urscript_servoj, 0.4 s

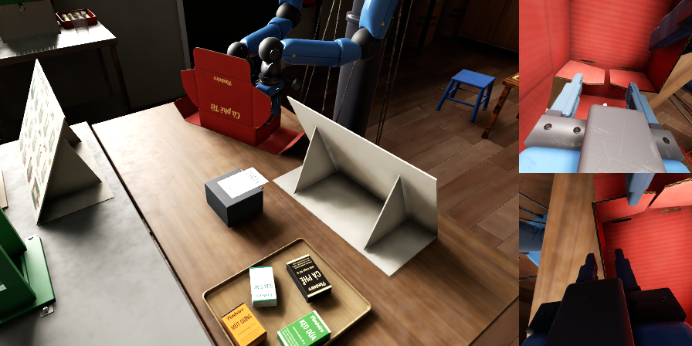R joints -17 1 86 30 -88 -95, 383 -7 43, -16 47 -87, 94 34 1, 30. L joints -19 3 96 0 -98 -51, 435 91 84, 1 0 -100, -94 -34 -1, 69. Torso joints 771. Base. Camera 1075 910 676, -46 -63 -63, -81 59 0
servoj([-0.2932, 0.0107, 1.4978, 0.5249, -1.5378, -1.6580]) # right
rq_move(173) # right
servoj([-0.3389, 0.0520, 1.6729, -0.0024, -1.7166, -0.8859]) # left
rq_move(68) # left
set_torso([0.771])
set_base([0.000, 0.000, 0.0000])

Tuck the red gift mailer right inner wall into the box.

servoj([-0.2975, 0.0047, 1.5713, 0.5197, -1.5958, -1.6089]) # right
servoj([-0.3418, 0.0480, 1.6517, -0.0006, -1.6996, -0.8831]) # left
rq_move(64) # left
set_base([0.000, 0.000, -0.0001])
